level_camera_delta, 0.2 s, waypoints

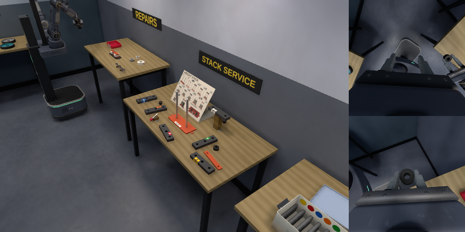R -1164 817 3040, -19 71 68, 96 0 27, 39. L -1357 656 3208, 0 100 0, 90 0 -44, 62. Base. Camera 1897, 0 58 81, 100 0 0

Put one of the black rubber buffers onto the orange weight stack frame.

R500500500500500500498 L500500500500500500500 B499453500
